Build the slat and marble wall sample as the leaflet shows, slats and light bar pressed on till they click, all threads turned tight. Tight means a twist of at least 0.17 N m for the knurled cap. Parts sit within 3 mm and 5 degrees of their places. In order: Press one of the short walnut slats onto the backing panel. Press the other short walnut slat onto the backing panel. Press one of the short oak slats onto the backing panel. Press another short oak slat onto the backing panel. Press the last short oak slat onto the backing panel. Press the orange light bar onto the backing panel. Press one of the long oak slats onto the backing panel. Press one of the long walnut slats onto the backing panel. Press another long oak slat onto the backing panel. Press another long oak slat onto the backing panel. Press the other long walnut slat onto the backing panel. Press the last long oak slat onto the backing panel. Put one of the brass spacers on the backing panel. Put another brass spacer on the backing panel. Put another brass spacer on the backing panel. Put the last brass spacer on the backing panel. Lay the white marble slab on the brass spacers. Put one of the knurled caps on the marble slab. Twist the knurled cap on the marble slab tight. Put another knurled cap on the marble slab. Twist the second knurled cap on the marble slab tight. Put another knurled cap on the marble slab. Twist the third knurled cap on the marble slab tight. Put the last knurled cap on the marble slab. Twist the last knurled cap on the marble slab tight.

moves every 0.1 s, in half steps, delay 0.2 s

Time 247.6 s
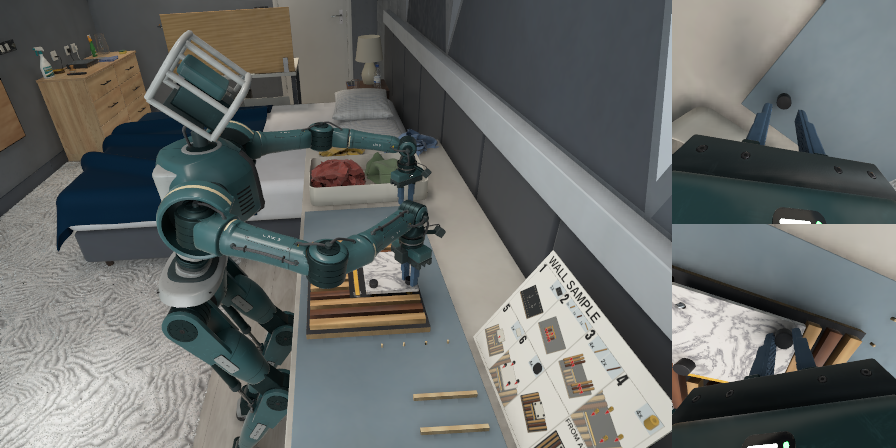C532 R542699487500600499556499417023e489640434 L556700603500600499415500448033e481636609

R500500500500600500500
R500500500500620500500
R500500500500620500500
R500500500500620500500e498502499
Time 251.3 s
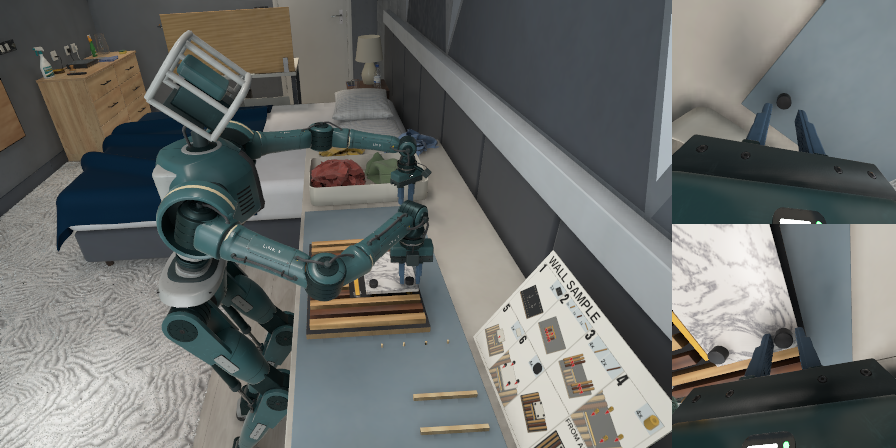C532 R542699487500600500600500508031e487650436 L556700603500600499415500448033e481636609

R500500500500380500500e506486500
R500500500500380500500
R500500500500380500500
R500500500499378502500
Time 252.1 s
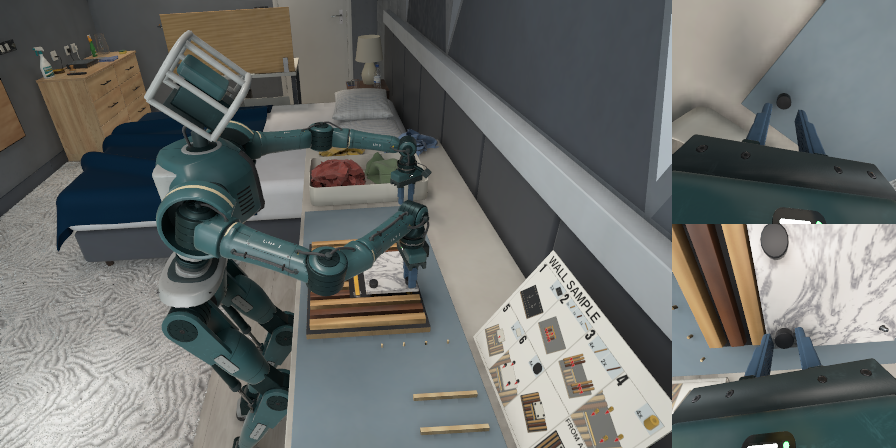C532 R542699487499600499471501596031e488645435 L556700603500600499415500448033e481636609

R502500501500380500500
R500500500500378500500e503486497
R500500500500378500500
R500498500500380500500
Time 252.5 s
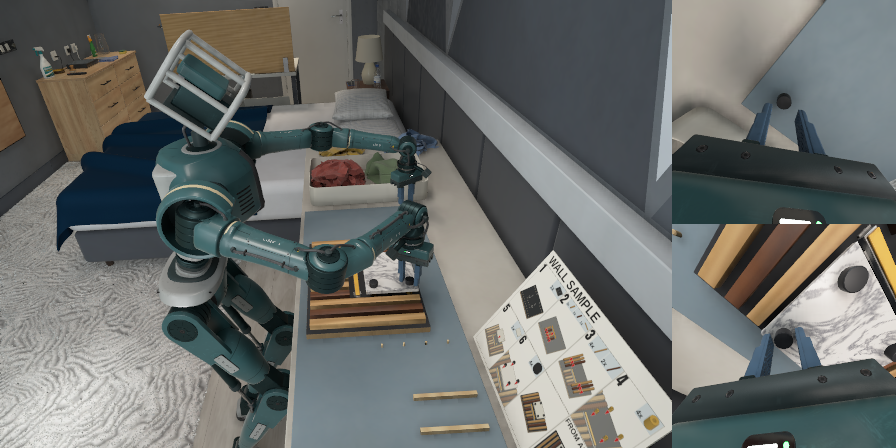C532 R542699487500600499408500538031e489644435 L556700603500600499415500448033e481636609

R500500500500380500500
R500500500500380500500
R500500500500380500500
R501500498500380500500e503488500
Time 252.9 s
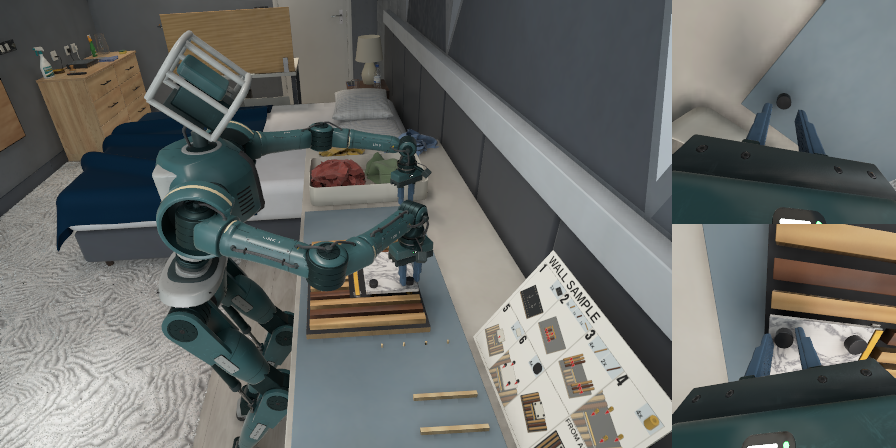C532 R542699487500600499412500452031e489642434 L556700603500600499415500448033e481636609

R501500498500380500500
R500500500500380500500
R499500502500378500500
R500500500500386500468
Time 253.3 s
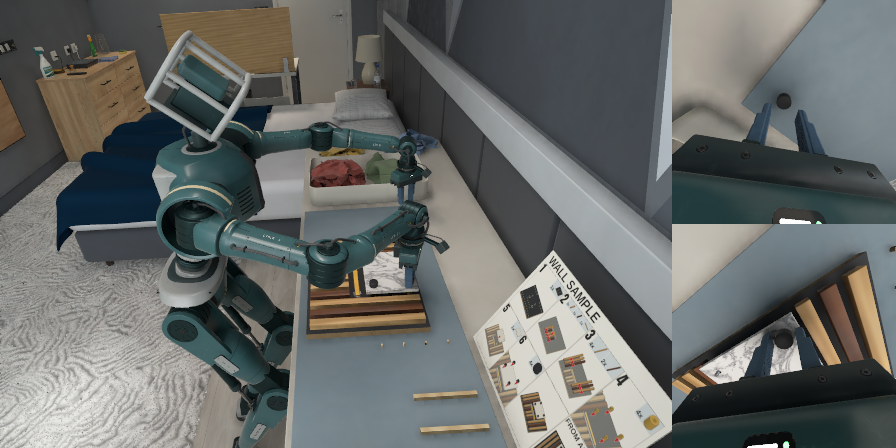C532 R542699487500600499482499402031e489640434 L556700603500600499415500448033e481636609

R500500500500430500500
R500500500500474500500
hold
hold
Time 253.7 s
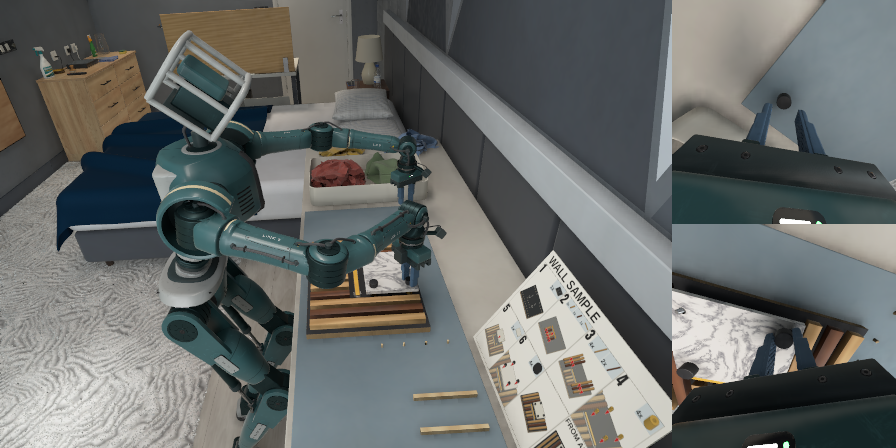C532 R542699487500600499554500416024e489640434 L556700603500600499415500448033e481636609

hold
R500500500500550500500e502496501
R500500500500598500500
R500500500500618500500
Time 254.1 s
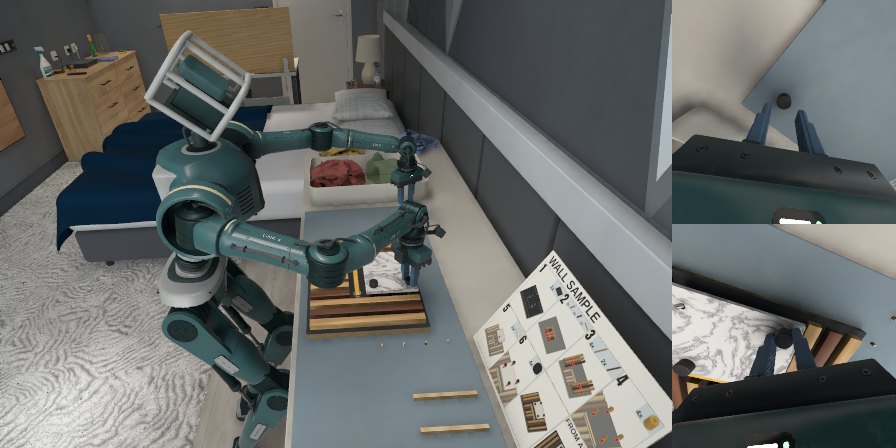C532 R542699487500600499552500415024e489640434 L556700603500600499415500448033e481636609

R500500500500620500500
R500500500500620500500e500502500
R500500500500622500500
R500500500500622500500
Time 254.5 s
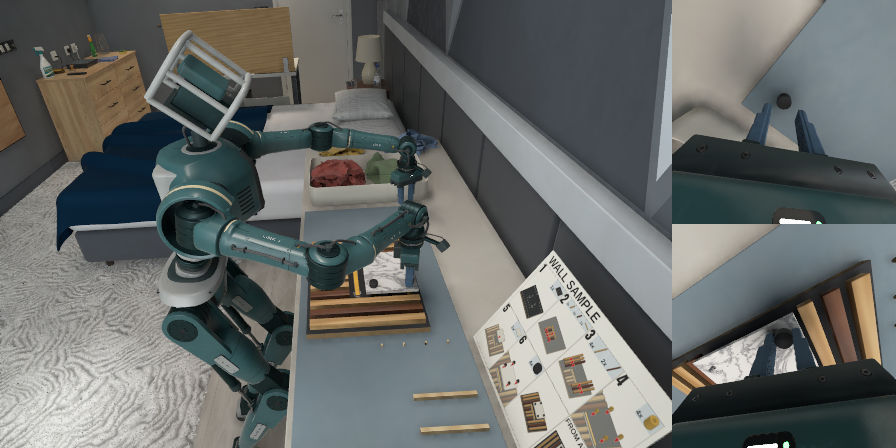C532 R542699487500600499469499405024e489641434 L556700603500600499415500448033e481636609

R500500500500620500500
R500500500500620500500e500500500
R500500500500622500500
R500500500500622500500
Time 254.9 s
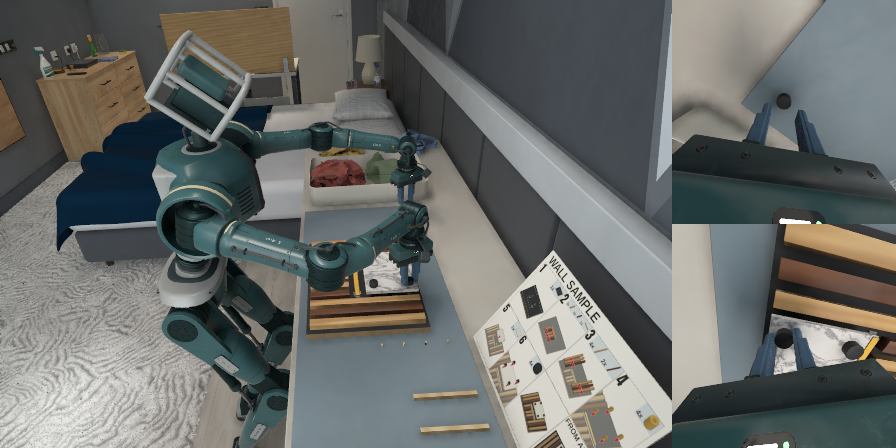C532 R542699487500600499407500464024e489642435 L556700603500600499415500448033e481636609

R500500500500620500500
R500500500500620500500
R500500500500622500500e500506503
R500500500500622500500
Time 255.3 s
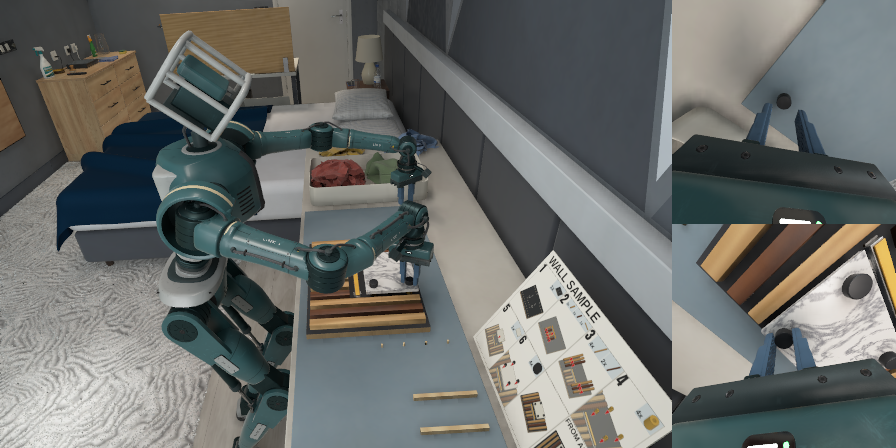C532 R542699487500600499414500550024e489644435 L556700603500600499415500448033e481636609

R500500500500622500500
R500500500500620500500e499506502
R500500500500620500500
R500500500500620500500
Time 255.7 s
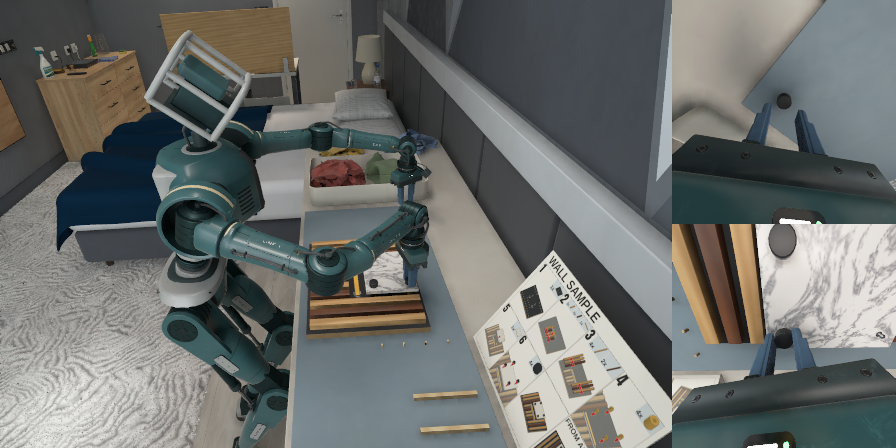C532 R542699487500600500486500599024e488646435 L556700603500600499415500448033e481636609

R500500500500620500500
R500500500500620500500e499508502
R500500500500620500500
R500500500500620500500
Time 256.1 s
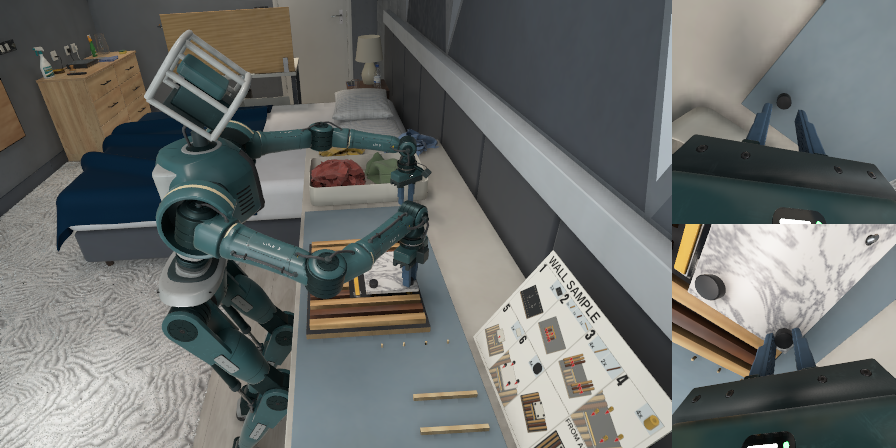C532 R542699487500600500567500574024e488648436 L556700603500600499415500448033e481636609

R501500498500620500500
R501500498500622500500e499506502
R500500497500614500510
R500500497500572500508
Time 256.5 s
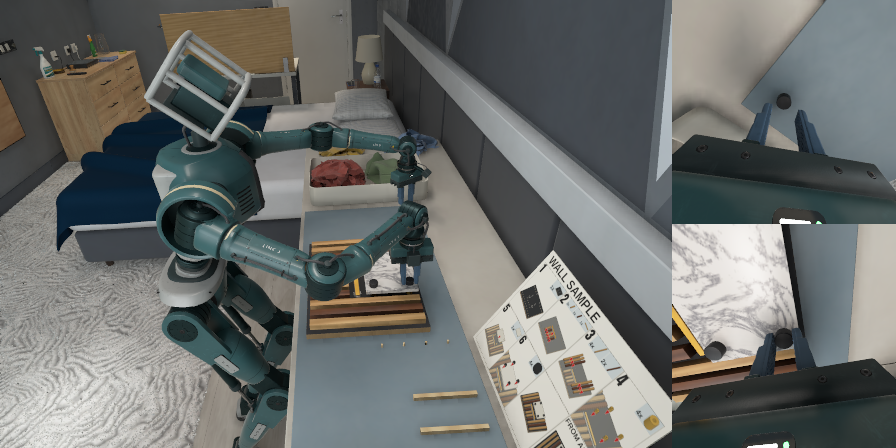C532 R542699487500600500600500494024e487650436 L556700603500600499415500448033e481636609

R500500500500526500500
R499502502500504500500
hold
hold
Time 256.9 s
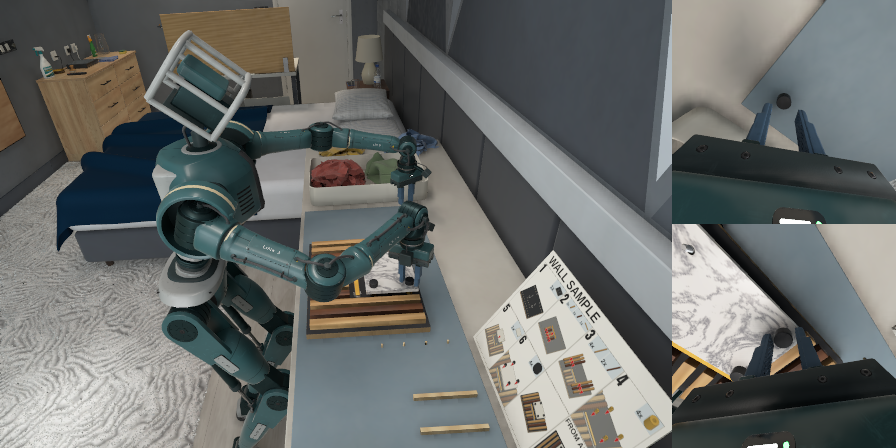C532 R542699487500600500588500453032e487651436 L556700603500600499415500448033e481636609

hold
R500498500500450500500
R500498500500400500500
R500500500500382500500
R500502500500380500500e504484495
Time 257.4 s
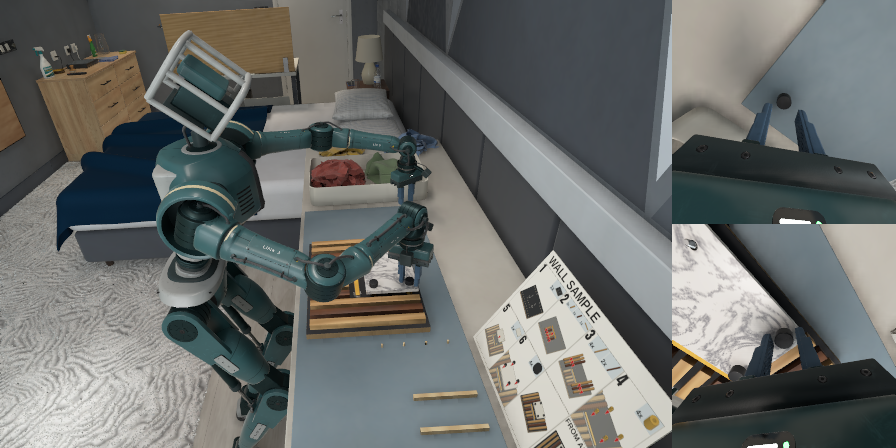C532 R542699487500600500594500465032e487651436 L556700603500600499415500448033e481636609

R501500498500378500500
R500498500500378500500
R500500500500380500500
R502500501500380500500
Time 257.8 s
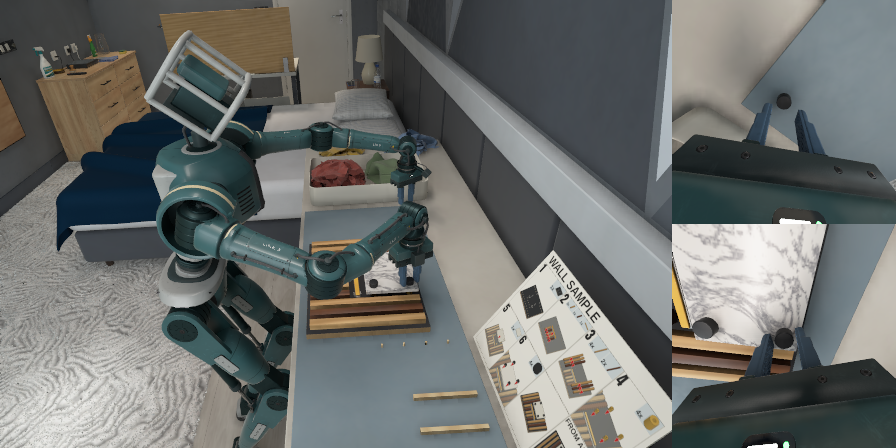C532 R542699487500600499586500550032e488648435 L556700603500600499415500448033e481636609

R500500500499378502500e503486500
R499500502499378502500
R500500500500380500500
R502500501500380500500
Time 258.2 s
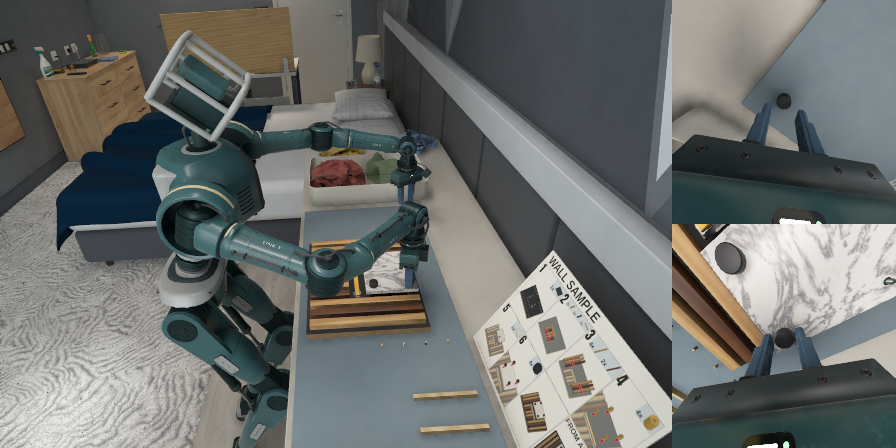C532 R542699487500600499515501599032e488646435 L556700603500600499415500448033e481636609

R500498500500380500500e503486497
R499500502500380500500
R500500500500378500500
R500500500500378500500
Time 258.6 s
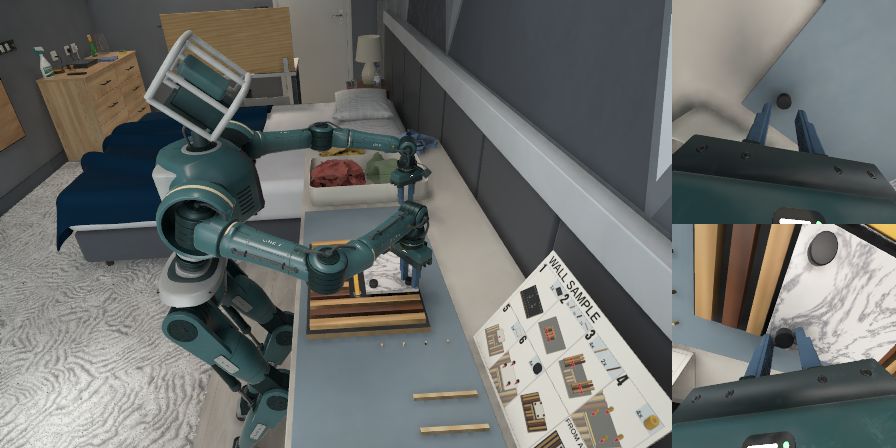C532 R542699487500600499433501574032e489644435 L556700603500600499415500448033e481636609

R500498500500380500500
R500500500500380500500e503488500
R500500500500380500500
R501500498500378500500
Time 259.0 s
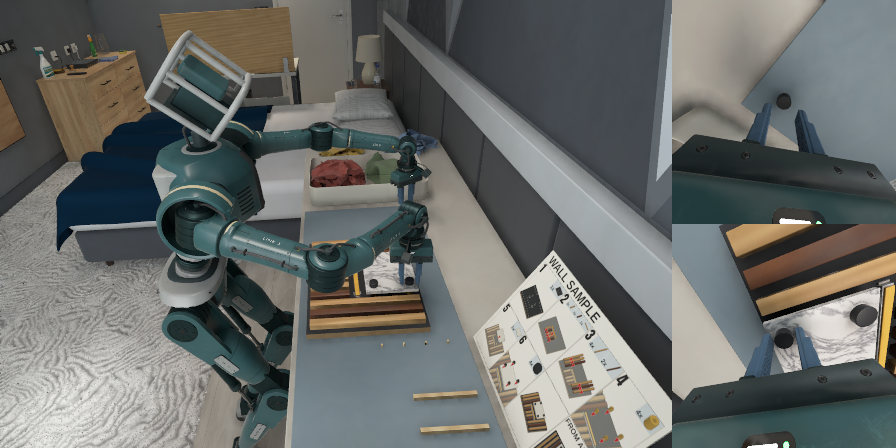C532 R542699487500600499400500494032e489643435 L556700603500600499415500448033e481636609

R500500500500380500500
R500500500500380500500
R500500500500378500500e501490498
R500500500500380500500
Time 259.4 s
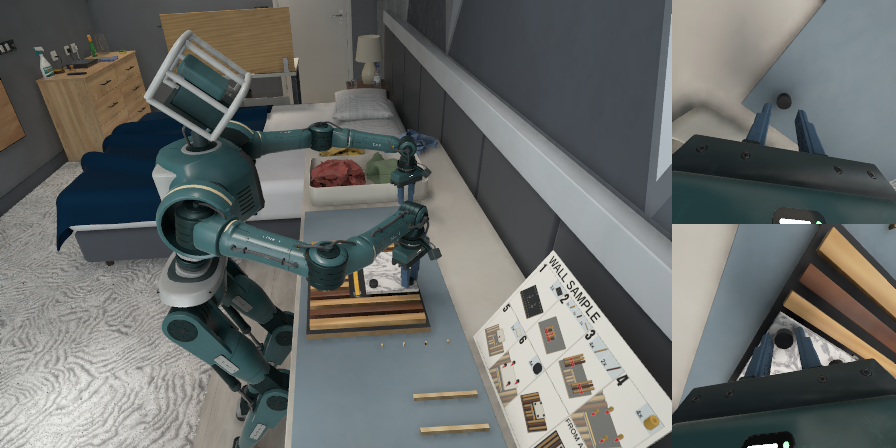C532 R542699487500600499442500419032e489641434 L556700603500600499415500448033e481636609

R500500500500380500500
R500500500500388500468
R500500500500428500500
R500500500500474500500
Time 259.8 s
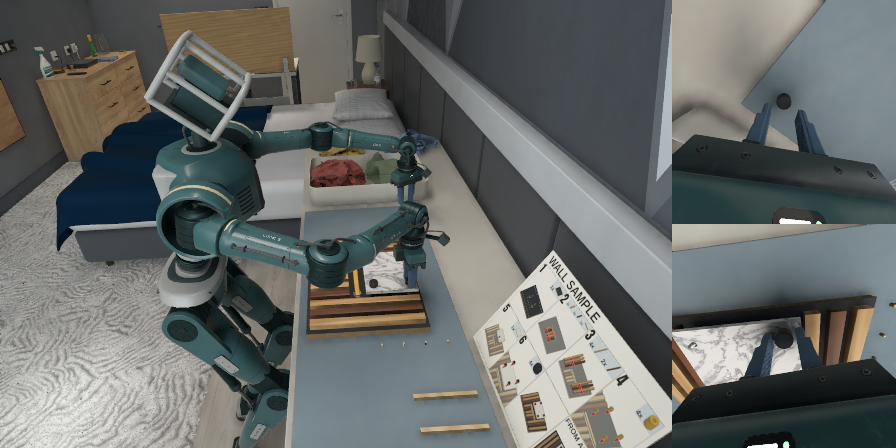C532 R542699487500600499527500404032e489640434 L556700603500600499415500448033e481636609

hold
hold
hold
R500500500500550500500e502498501
R500500500500600500500
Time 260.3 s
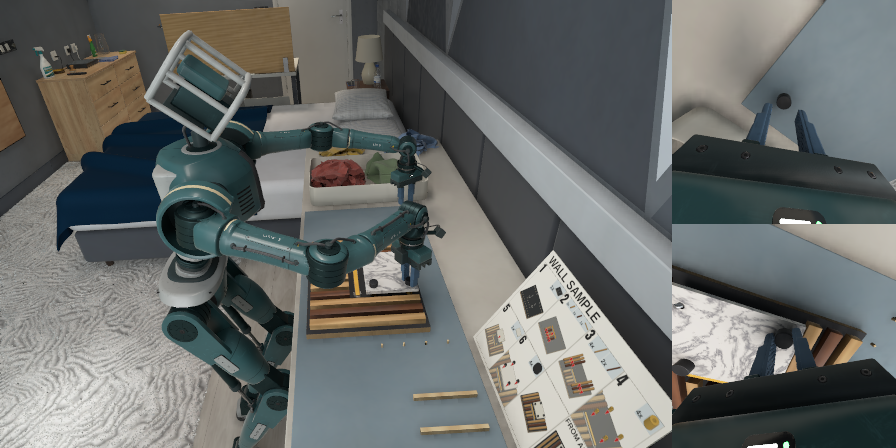C532 R542699487500600499556500417024e489640434 L556700603500600499415500448033e481636609

R500500500500620500500
R500500500500620500500e500502500
R500500500500620500500
R500500500500622500500
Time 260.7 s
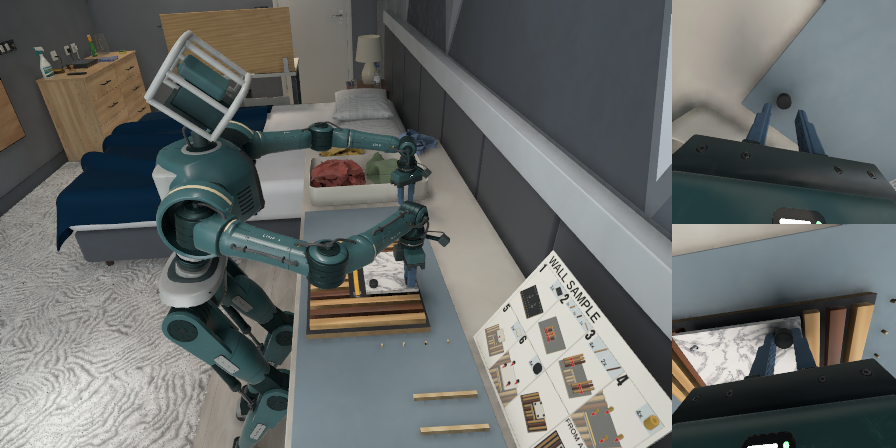C532 R542699487500600499501499400024e489641434 L556700603500600499415500448033e481636609

R500500500500622500500
R500500500500620500500e500500500
R500500500500620500500
R500500500500620500500
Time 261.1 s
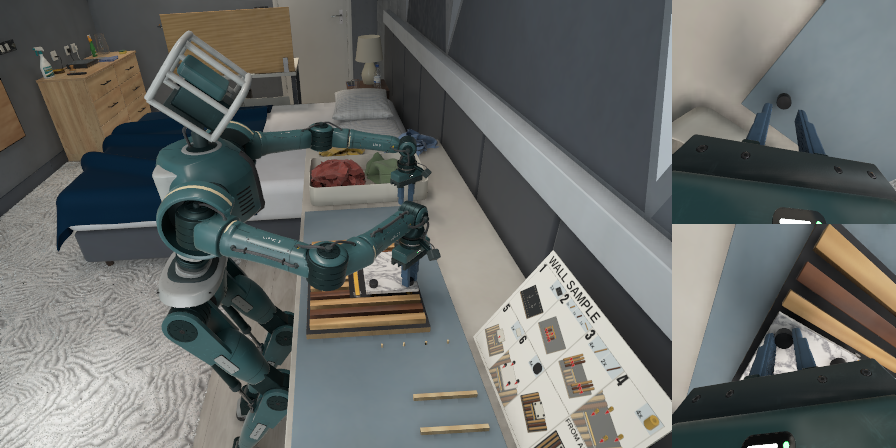C532 R542699487500600499423499436024e489642434 L556700603500600499415500448033e481636609

R500500500500620500500
R500500500500620500500
R500500500500622500500e500506503
R500500500500622500500
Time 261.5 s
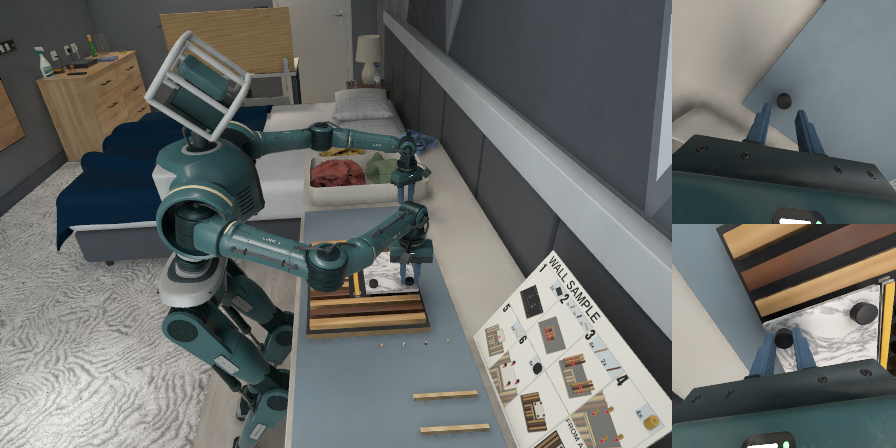C532 R542699487500600500402500519024e489643435 L556700603500600499415500448033e481636609

R500500500500620500500
R500500500500620500500e500506503
R500500500500622500500
R500500500500622500500
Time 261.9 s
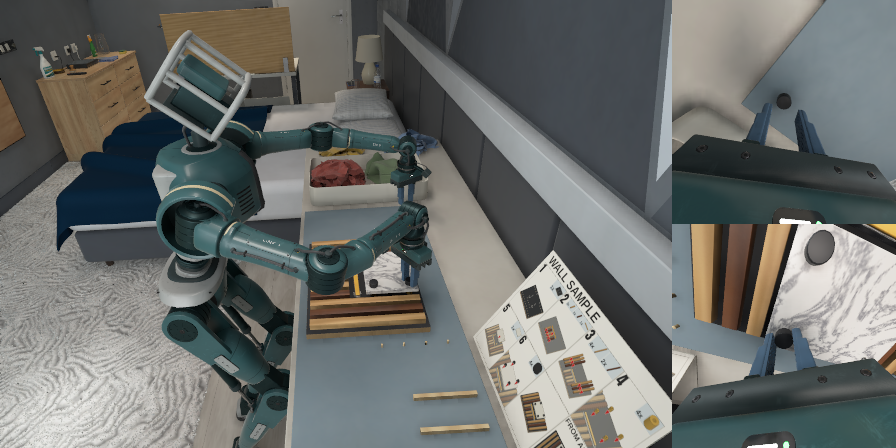C532 R542699487500600500453500588024e488645435 L556700603500600499415500448033e481636609

R500500500500620500500
R500500500500620500500e499506502
R500500500500620500500
R500500500500622500500
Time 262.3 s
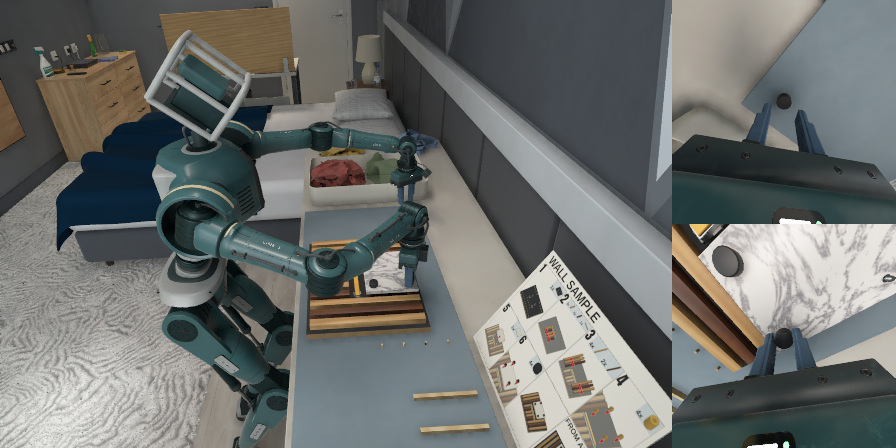C532 R542699487500600499540500592024e488647435 L556700603500600499415500448033e481636609

R500500500500622500500
R500500500500620500500e499508502
R501500498500620500500
R500500497500612500500
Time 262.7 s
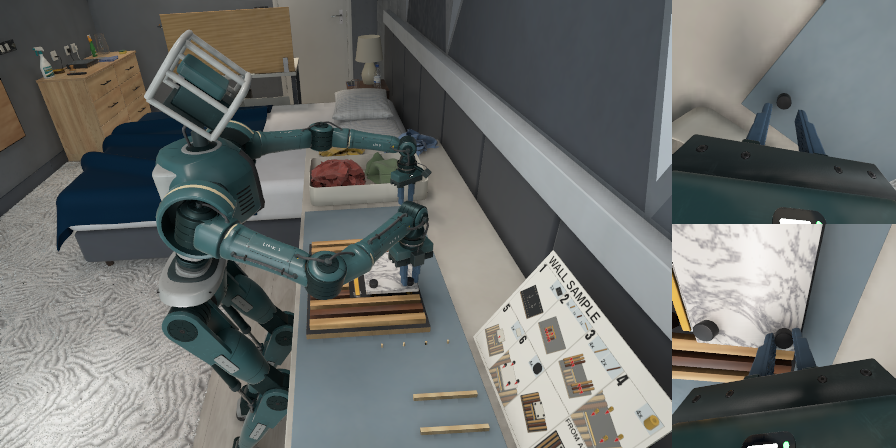C532 R542699487500600499596500527024e487649436 L556700603500600499415500448033e481636609

R500500497500572500500
R500500500500528500500
hold
hold
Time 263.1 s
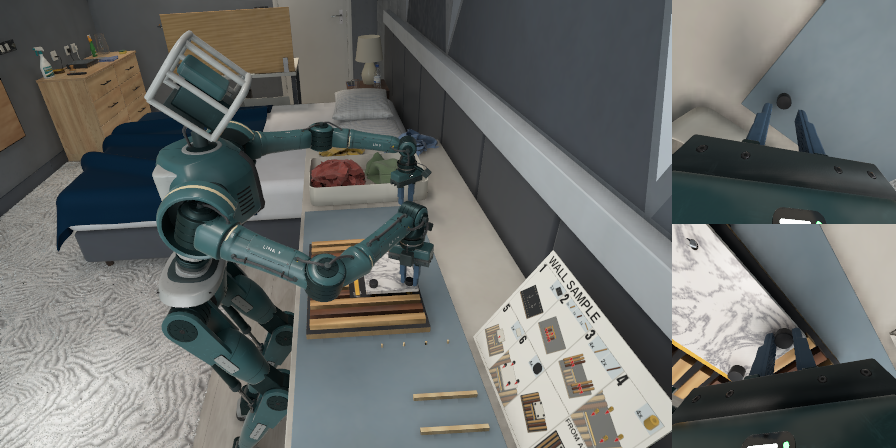C532 R542699487500600500589500454024e487652437 L556700603500600499415500448033e481636609

R500500497500500500510
R500500497500500500508
R500500500
hold
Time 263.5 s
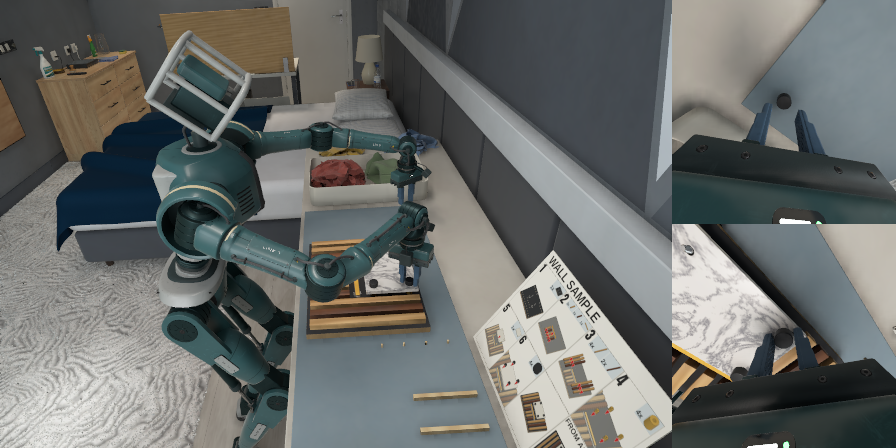C532 R542699487500600499588500452031e487652437 L556700603500600499415500448033e481636609

R500500500500492500500
R500500500500452500500
R500500500500410500500e504488498
R500500500500388500500
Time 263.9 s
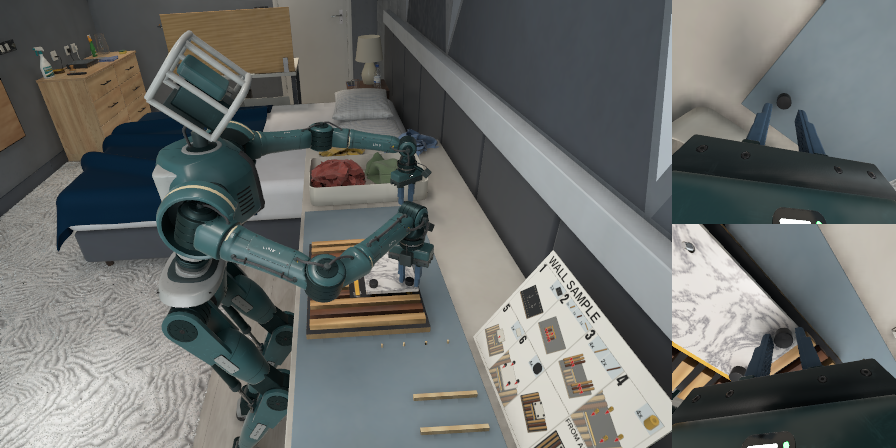C532 R542699487500600500591500458032e487652437 L556700603500600499415500448033e481636609

R500500500500386500500
R500500500500384500500e502484494
R500500500500386500500
R500500500500386500500
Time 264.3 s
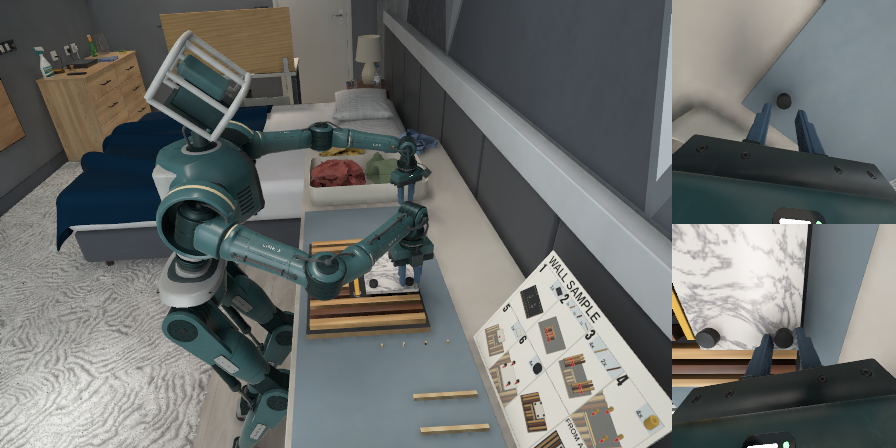C532 R542699487500600499593500537032e487649436 L556700603500600499415500448033e481636609

R499500502499386502500
R500500500499384502500
R500500500502384501500e504486498
R500500500502384501500
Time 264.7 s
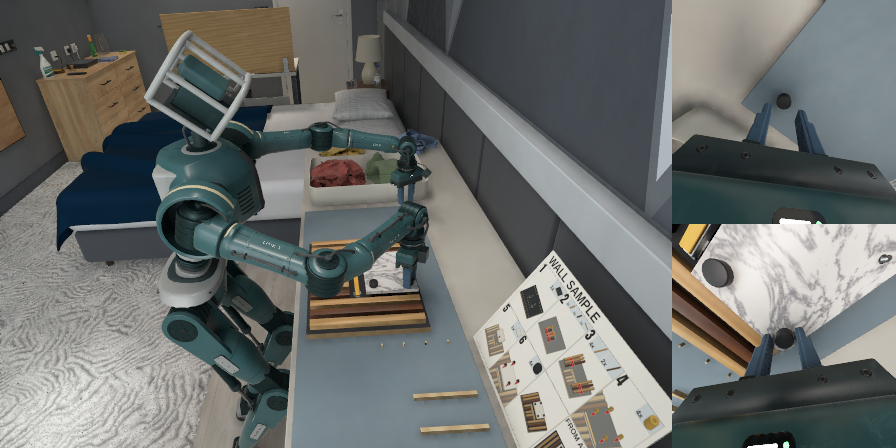C532 R542699487500600499534501594032e488647435 L556700603500600499415500448033e481636609

R500498500500386500500
R499500502500386500500
R502500501500384500500
R500500500500384500500e501488498
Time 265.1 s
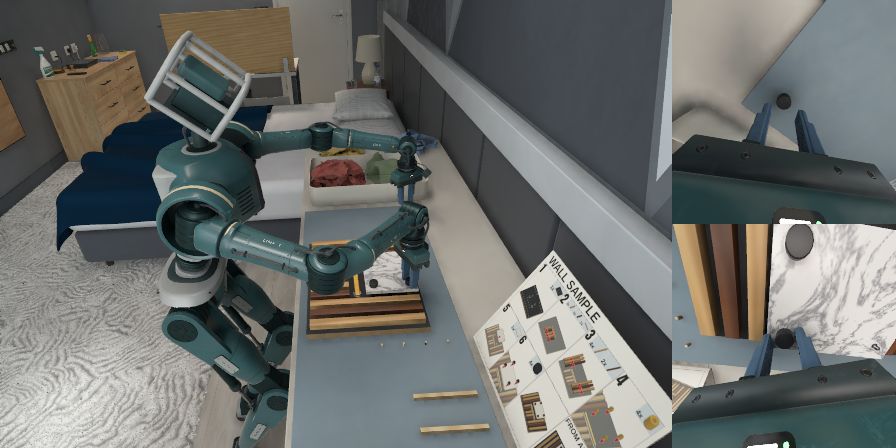C532 R542699487499600499452500588032e489645435 L556700603500600499415500448033e481636609

R500500500500386500500
R500500500500384500500
R500500500500384500500
R500500500500386500500
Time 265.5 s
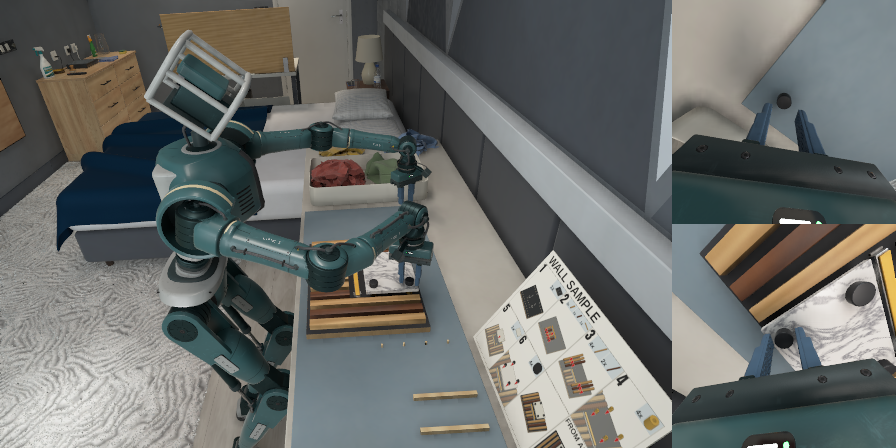C532 R542699487500600499402500521032e489643435 L556700603500600499415500448033e481636609

R500500500500384500500e503490500
R500500500500384500500
R500498500500392500468
R500500500500432500500
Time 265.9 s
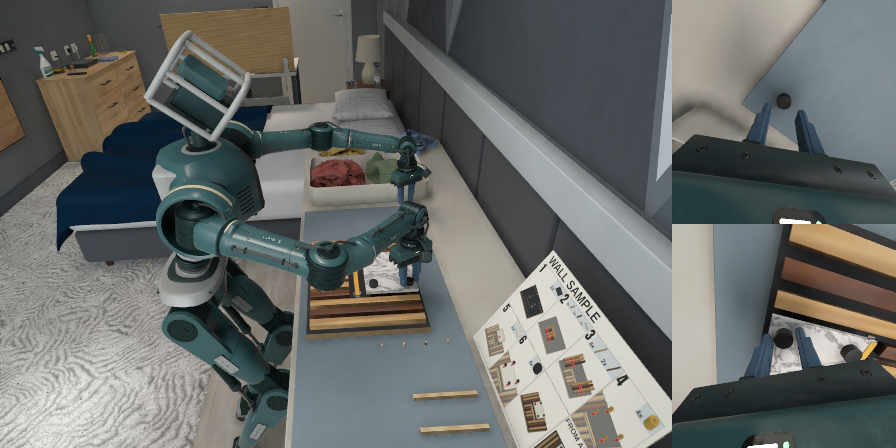C532 R542699487500600499420499441032e489642435 L556700603500600499415500448033e481636609

hold
R501500498500496500500
hold
hold
